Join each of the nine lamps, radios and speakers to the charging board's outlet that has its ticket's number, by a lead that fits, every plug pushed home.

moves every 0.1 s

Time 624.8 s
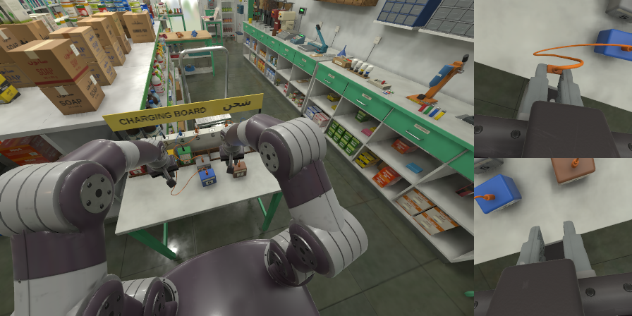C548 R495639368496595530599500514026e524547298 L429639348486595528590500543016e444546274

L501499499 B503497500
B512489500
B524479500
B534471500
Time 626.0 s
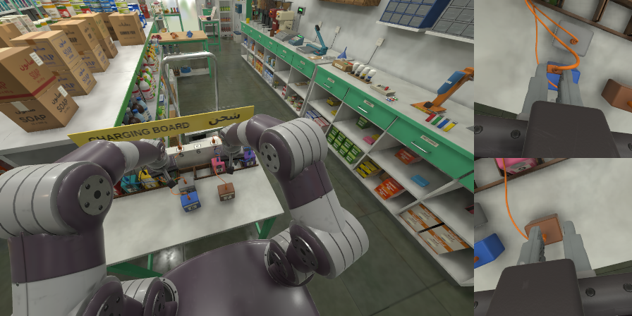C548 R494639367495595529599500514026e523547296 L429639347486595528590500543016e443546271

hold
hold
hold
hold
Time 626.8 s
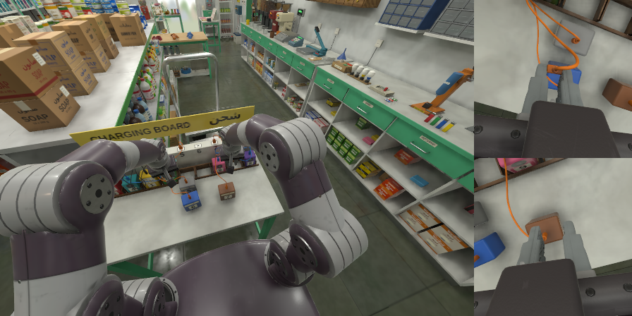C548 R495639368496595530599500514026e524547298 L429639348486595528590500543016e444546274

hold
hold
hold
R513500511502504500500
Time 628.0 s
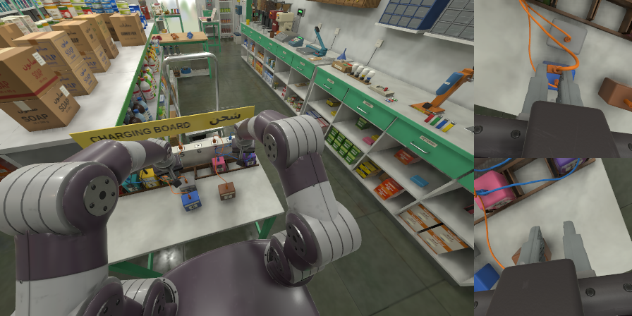C548 R508640381500594535600500500026e527550305 L435639350485594531591501541016e447546274

L563499528509508502500
L566498544510509503500
L558498558510508503500
L534498567508506501500
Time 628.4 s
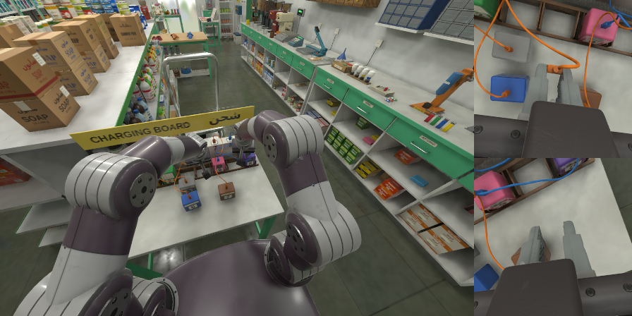C548 R508640381500594535600500500026e526550305 L461638368484588544595501531016e456553284

L510498570506504500500
L492498569
L482500566
L481506561502500500500
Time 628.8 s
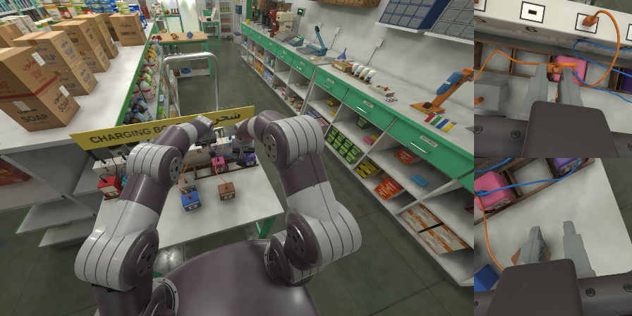C548 R508640381500594535600500500026e526550304 L461638398486587547596500528016e458567305

L483514552
L487523535
L492527518
L494520506
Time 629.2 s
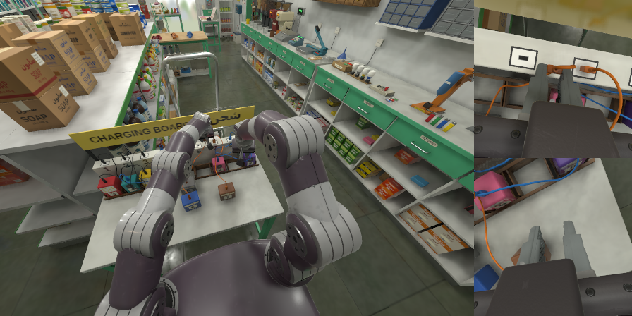C548 R508640380500594535600500500026e526549303 L456648413486586548596500528016e456586317

L494512499
L490505496
L486502495
L483499494
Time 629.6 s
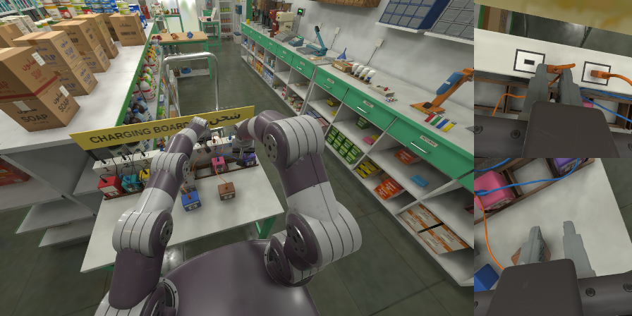C548 R508640380500594535600500500026e526549304 L452651413486586549596500528016e454586317

L483499494
L486498495
L488500495
L493499497
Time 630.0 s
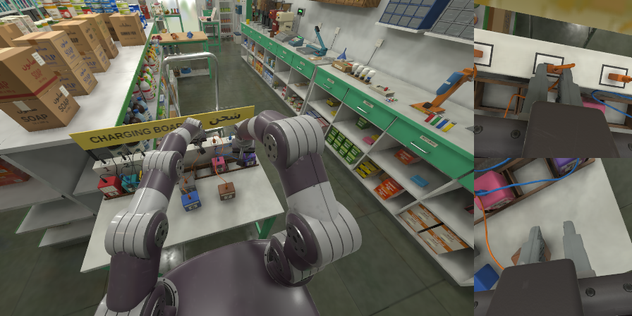C548 R508640380500594535600500500026e526549304 L446651411486586549596500528016e451584316

L498499498
hold
hold
hold
L499501499
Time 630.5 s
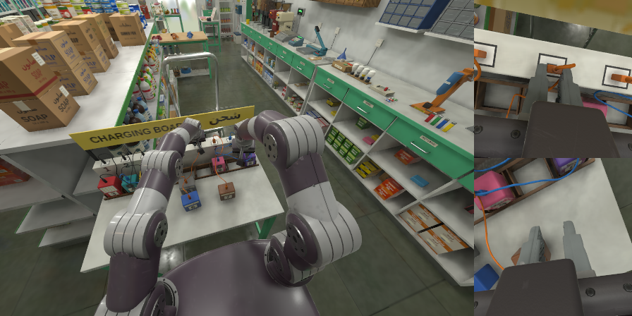C548 R508640380500594535600500500026e526549304 L445651411486586549596500528016e451583316

L499502500
L499502500
L499502499
L499503499
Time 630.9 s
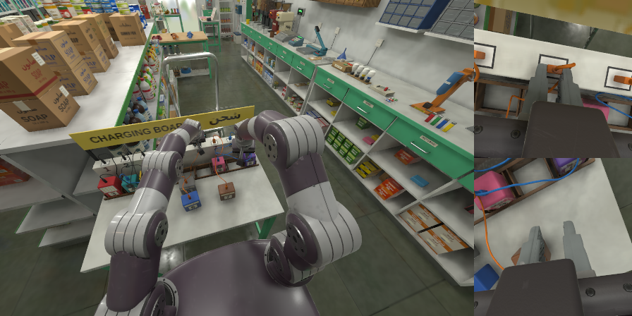C548 R508640380500594535600500500026e526549304 L445653412486586549596500528016e450584316

L500504499
L500504499
L500504498
L500506498
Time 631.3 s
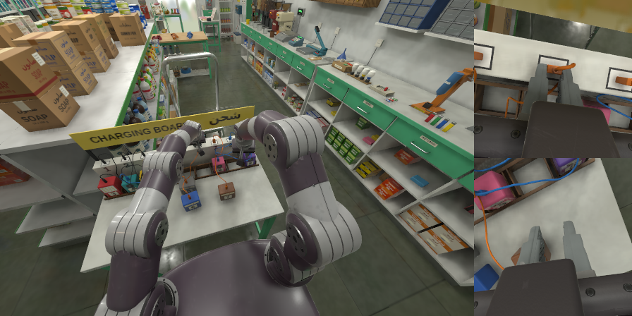C548 R508640380500594535600500500026e526550304 L445654412486586550596500528016e450585317

L500507498
L500508498
L500509498
L500511498
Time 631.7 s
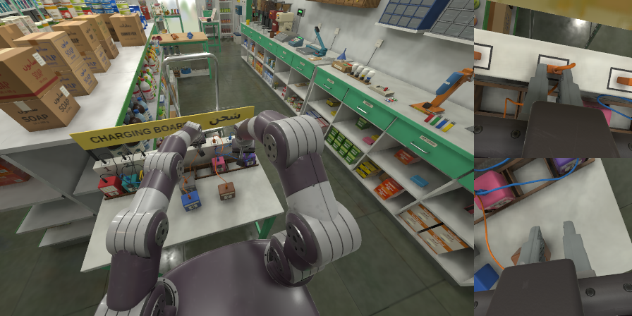C548 R508640381500594535600500500026e526550305 L445656413485585550596500528016e450586317

hold
L500508497
L500507497
L500505497
L500504497
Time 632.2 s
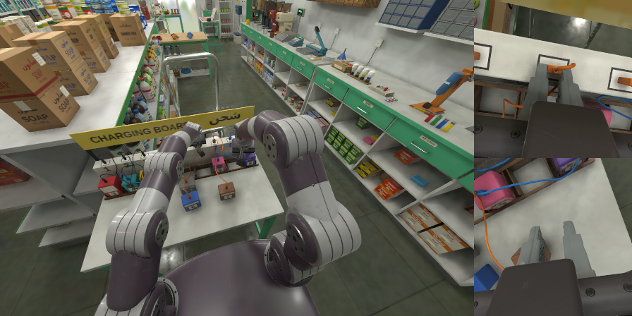C548 R508640381500594535600500500026e526550305 L445656412486585550596500528016e450586317

hold
hold
L500502497499500500515
R500499498 L500500497
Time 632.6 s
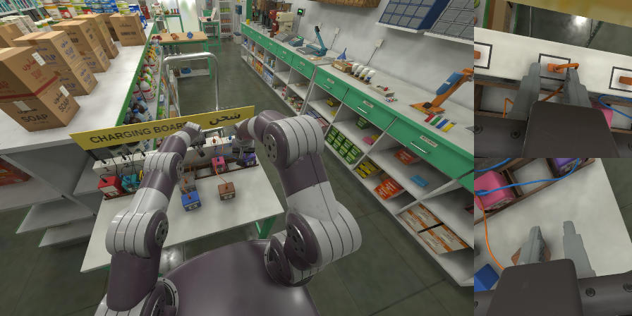C548 R508640381500594535600500500026e526550304 L445656412486586550596500528031e450586317

R501498493499500500500 L500497498499500500500
R502495484497499500500 L501496497
R506490463493499500500 L503488491
R509486446491499500500 L504478482
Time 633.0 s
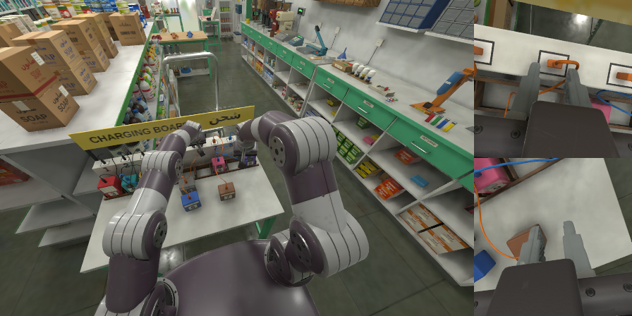C548 R510638369500596529600500501026e528547298 L446653409486586549596500528031e451583315

R508488454492499500500e508483476 L504469473e501482491
R505493473495499500500e503489490 L501467466498499499500
R501498490 L493475458497497498500
R500499497498500500534 L485484450495495498529
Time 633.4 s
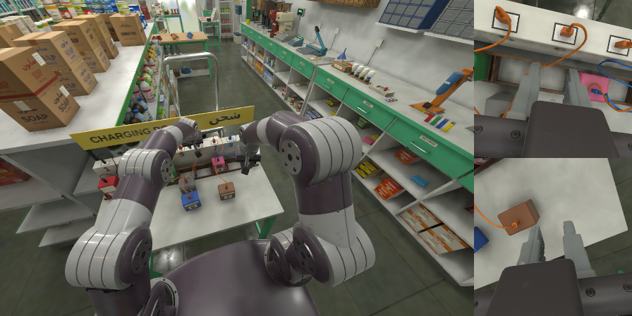C548 R511635360499597523600500502026e531542291 L445641394486587547595499531031e450570304

L478490440492493497500
L473492433491492497500
L470493429490491496500
L470494428490491496500
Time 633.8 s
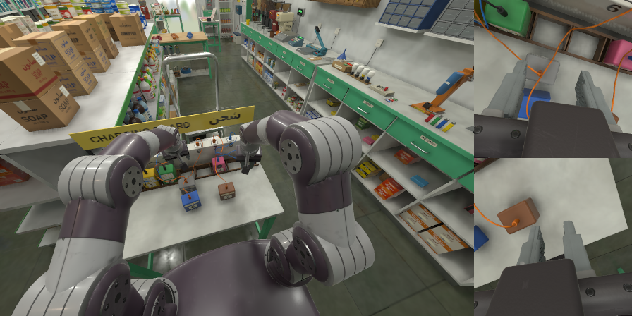C548 R512635360499598522600501502026e531542292 L435638370485592537592498540060e446556286

L470495427490491496500
L471495429489491497500
L475495438490492497500
L480496449492494497500
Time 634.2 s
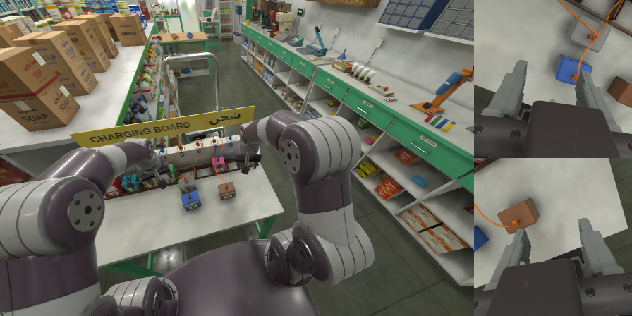C548 R512635360499598522600501502060e531542292 L423636339487597523586499552060e443547268

L487498466494496498500
L493499481496497500500
R500500500 L497499492
hold
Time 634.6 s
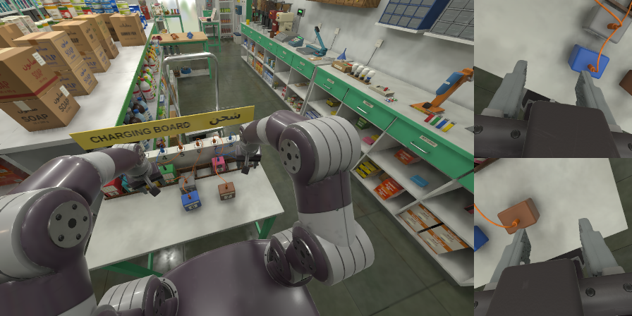C548 R512635360499597522600500502060e531542292 L420635332488598518584500554060e443546263

hold
hold
hold
hold
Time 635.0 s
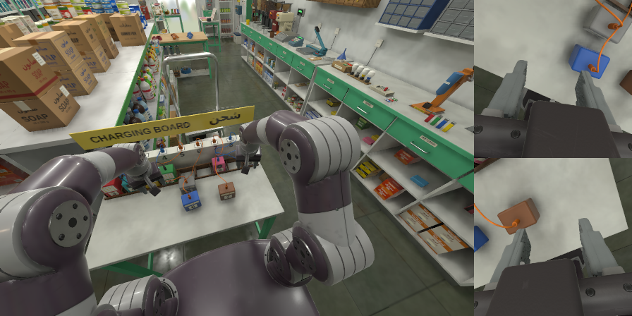C548 R511635360499597522600500502060e531542292 L420635332487598518584501554060e443546263

hold
hold
hold
hold
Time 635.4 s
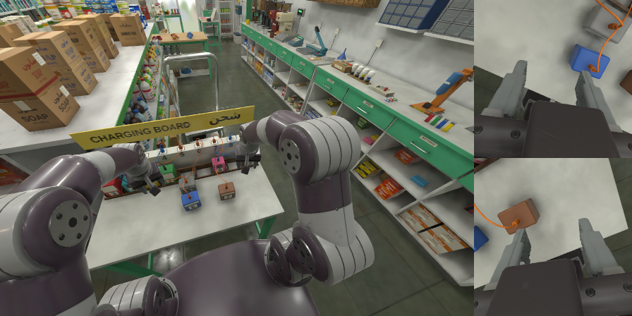C548 R511635360499597522600500502060e531542292 L420635332487598518584501554060e443546263

hold
hold
L500499499
done
